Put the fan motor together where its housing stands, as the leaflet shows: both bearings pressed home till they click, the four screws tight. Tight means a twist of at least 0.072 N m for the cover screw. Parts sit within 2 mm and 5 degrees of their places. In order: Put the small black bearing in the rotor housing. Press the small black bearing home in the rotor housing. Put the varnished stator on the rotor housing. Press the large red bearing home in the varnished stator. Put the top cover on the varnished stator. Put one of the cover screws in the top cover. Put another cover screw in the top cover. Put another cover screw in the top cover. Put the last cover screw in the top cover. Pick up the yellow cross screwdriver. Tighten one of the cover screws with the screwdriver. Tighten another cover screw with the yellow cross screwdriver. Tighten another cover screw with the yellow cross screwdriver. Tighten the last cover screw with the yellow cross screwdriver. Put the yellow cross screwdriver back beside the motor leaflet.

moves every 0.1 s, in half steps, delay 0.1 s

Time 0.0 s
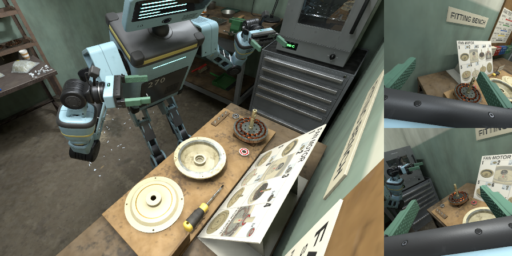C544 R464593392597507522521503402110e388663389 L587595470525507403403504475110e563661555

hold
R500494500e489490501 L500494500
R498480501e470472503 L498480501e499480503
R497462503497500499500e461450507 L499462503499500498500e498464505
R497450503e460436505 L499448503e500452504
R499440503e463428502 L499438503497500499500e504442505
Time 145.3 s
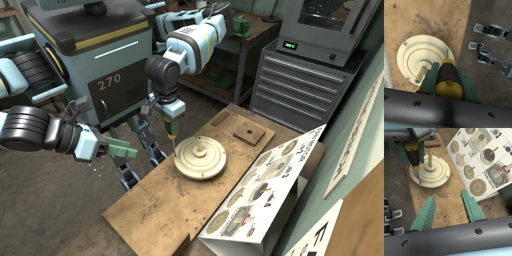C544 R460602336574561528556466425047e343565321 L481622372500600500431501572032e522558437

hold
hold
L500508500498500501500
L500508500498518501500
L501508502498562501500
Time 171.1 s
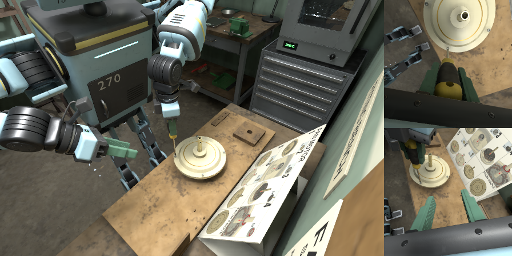C544 R460602336574561528556466425047e343565321 L482621372500600500523500403032e509535437

hold
L500500500
L500510500
L500520500500508500500
L499516498500548500500
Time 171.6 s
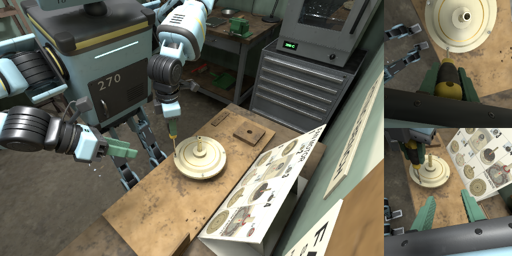C544 R460602336574561528556466425047e343565321 L482622372500600500525500403032e509535437

L500510500500590500500
L500510500500610500500
L502510499501614502500
L502510499501616502500e524534500
L500508500500616500500e521528503
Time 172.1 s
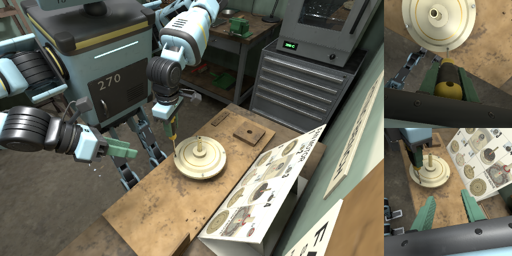C544 R460602336574561528556466425047e343565321 L482623372500600500451500413032e514542437

L500508500500616500500e520532500
L502508499500618500500e518530501
L502508499501616502500e516528501
L502508499500616500500
L500508500500616500500
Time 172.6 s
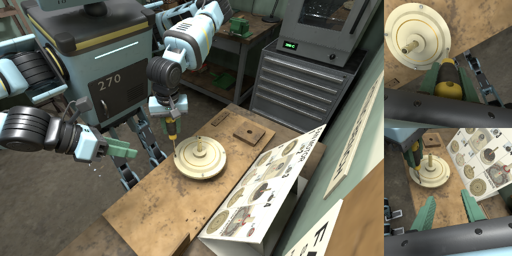C544 R460602336574561528556466425047e343565321 L482623372500600500400500501032e519549437

L502508499498616501500
L503508501498616501500
L502508499500614500500e512524501
L500508500500616500500e506516499
L502508499500616500500
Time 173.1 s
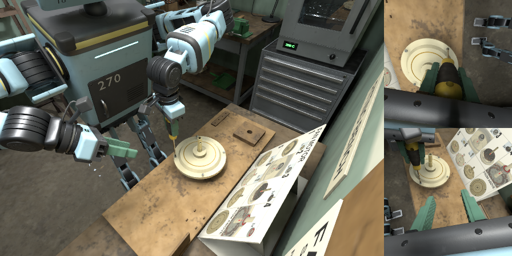C544 R460602336574561528556466425047e343565321 L482623372500600500452500588032e522555437

L502508499498616501500
L502508499498616501500
L500508500498616501500
L500508500500616500500e508518503
L500508500500616500500e505516502
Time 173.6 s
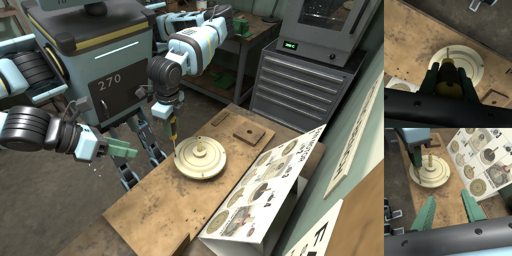C544 R460602336574561528556466425047e343565321 L482623373500600500554500584032e524560437

L502506499500606500500e505514502
L502496499500562500500
L500486500498506501500
L500484500498450501500
L500494500500408500500
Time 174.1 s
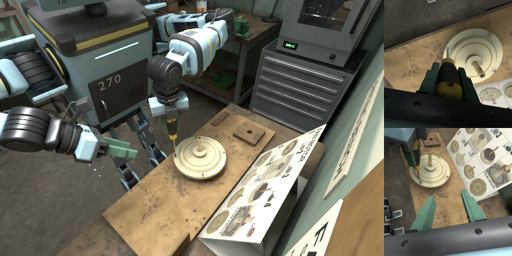C544 R460602336574561528556466425047e343565321 L482622372500600499594500533032e524562437

L499500498500390500500e493482499
L499500498500388500500
L499500498499388503500
L500500500499386503500e495478503
L500500500500386500500
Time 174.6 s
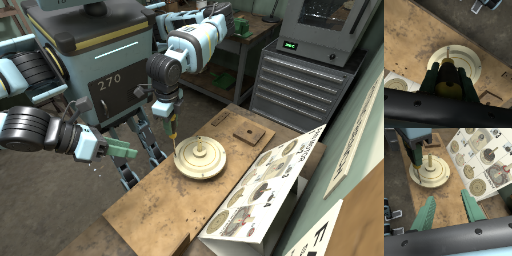C544 R460602336574561528556466425047e343565321 L482621372500600500527500596032e523558437

L500500500500386500500
L500500500500388500500
L502498499500388500500
L502500499500386500500e489476501
L502500499500386500500
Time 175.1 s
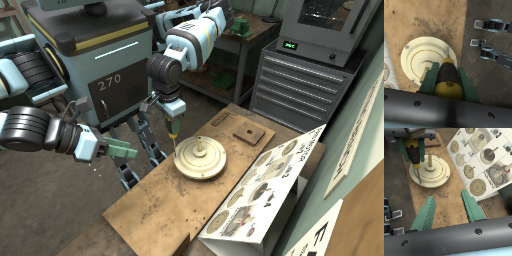C544 R460602336574561528556466425047e343565321 L482621372500600500430500571032e521552438

L500500500500388500500
L500500500500388500500e485472500
L500500500498386501500
L500498500500388500500
L501500502500388500500
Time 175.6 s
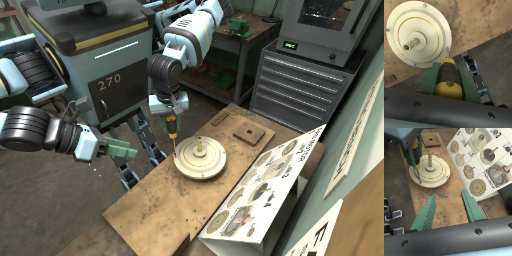C544 R460602336574561528556466425047e343565321 L482621372500600499404500473032e517545438

L502500499500386500500e478468499
L500500500500386500500
L500500500500386500500
L501498502500388500500
L501500502500396500500
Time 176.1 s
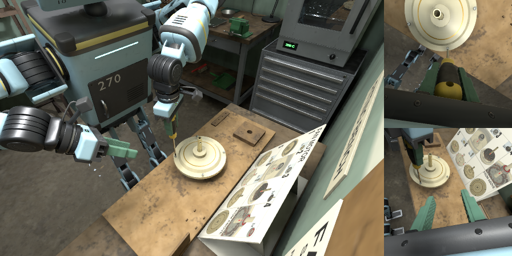C544 R460602336574561528556466425047e343565321 L482621372500600499476499403032e512537438

L500500500500434500500
L498500501500476500500
L500500500
hold
L500502500
